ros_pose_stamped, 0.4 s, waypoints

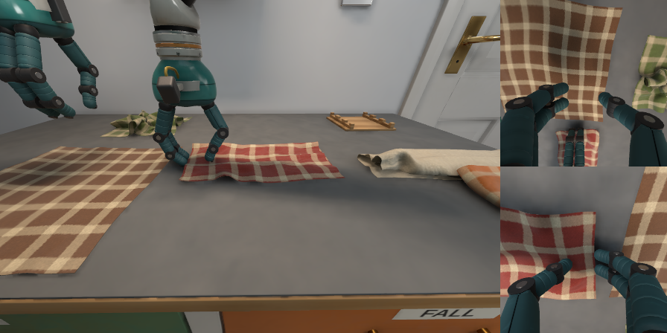R 479 98 195, 0 2 -100, -11 99 1, 29, tips 0 -24 145, 12 22 146, -12 22 147. L 485 279 283, 0 1 -100, 100 1 0, 40, tips 0 29 145, 12 -28 147, -12 -28 147. Base. Head 0 30. Camera 189 0 337, 87 0 -50, 0 -100 0
right_pose: {position: {x: 0.4785, y: 0.0979, z: 0.1949}, orientation: {x: -0.056, y: 0.998, z: 0.008, w: 0.001}}
right_gripper: {position: 0.0294}
right_thumb: {thumb_x: 0.0000, thumb_y: -0.0240, thumb_z: 0.1448}
right_index: {index_x: 0.0115, index_y: 0.0224, index_z: 0.1465}
right_middle: {middle_x: -0.0115, middle_y: 0.0225, middle_z: 0.1466}
left_pose: {position: {x: 0.4848, y: 0.2793, z: 0.2828}, orientation: {x: -0.705, y: -0.709, z: -0.004, w: 0.001}}
left_gripper: {position: 0.0402}
left_thumb: {thumb_x: 0.0000, thumb_y: 0.0291, thumb_z: 0.1451}
left_index: {index_x: 0.0115, index_y: -0.0282, index_z: 0.1466}
left_middle: {middle_x: -0.0115, middle_y: -0.0282, middle_z: 0.1466}
base: {forward: 0.0000, left: 0.0000, turn_left: 0.000}
head: {pan: 0.000, tilt: 0.524}

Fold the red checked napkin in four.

right_pose: {position: {x: 0.4788, y: 0.0938, z: 0.1919}, orientation: {x: -0.056, y: 0.998, z: 0.003, w: 0.001}}
right_gripper: {position: 0.0000}
right_thumb: {thumb_x: 0.0000, thumb_y: 0.0000, thumb_z: 0.1359}
right_index: {index_x: 0.0115, index_y: 0.0041, index_z: 0.1406}
right_middle: {middle_x: -0.0115, middle_y: 0.0040, middle_z: 0.1408}
left_pose: {position: {x: 0.4854, y: 0.2795, z: 0.2826}, orientation: {x: -0.705, y: -0.709, z: -0.004, w: 0.001}}
left_thumb: {thumb_x: 0.0000, thumb_y: 0.0294, thumb_z: 0.1451}
left_index: {index_x: 0.0115, index_y: -0.0281, index_z: 0.1464}
left_middle: {middle_x: -0.0115, middle_y: -0.0282, middle_z: 0.1464}
base: {forward: 0.0000, left: -0.0002, turn_left: 0.000}
